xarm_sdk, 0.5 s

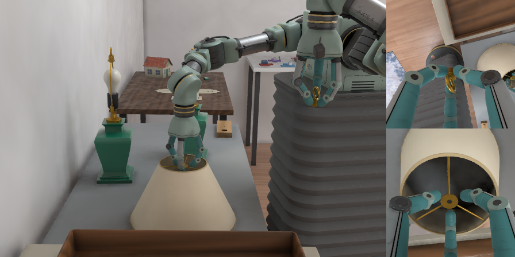R 521 85 896, 0 0 -100, -65 76 0, 35, tips 0 -26 147, 22 13 147, -22 13 147. L 288 437 1171, 0 0 -100, 100 9 0, 11, tips 0 13 146, 11 -7 146, -13 -8 146. Base. Camera 711 1390 1421, -16 -94 -30, -99 16 1
right.set_servo_cartesian([521.1, 85.3, 896.3, -179.9, 0.1, -139.5])
right.set_gripper_position(211)
right.move_thumb(0.0, -25.7, 146.6)
right.move_index(22.3, 12.7, 146.8)
right.move_middle(-22.3, 12.9, 146.7)
left.set_servo_cartesian([288.4, 436.7, 1171.3, 179.9, 0.0, 95.4])
left.set_gripper_position(67)
left.move_thumb(0.0, 13.1, 145.6)
left.move_index(10.8, -6.6, 146.2)
left.move_middle(-12.9, -7.8, 145.6)
base.move(0.0, 0.0, 0.0)

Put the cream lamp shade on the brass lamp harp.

right.set_servo_cartesian([522.0, 84.0, 893.0, -179.8, 0.1, -139.5])
right.set_gripper_position(116)
right.move_thumb(0.0, -18.1, 146.7)
right.move_index(15.0, 8.4, 146.9)
right.move_middle(-15.3, 8.1, 146.1)
left.set_servo_cartesian([288.5, 436.6, 1171.4, 179.9, -0.1, 95.4])
left.set_gripper_position(1)
left.move_thumb(-2.0, 1.1, 139.6)
left.move_index(-6.3, 0.7, 136.9)
left.move_middle(6.1, 3.1, 132.8)
base.move(0.0, 0.2, 0.0)
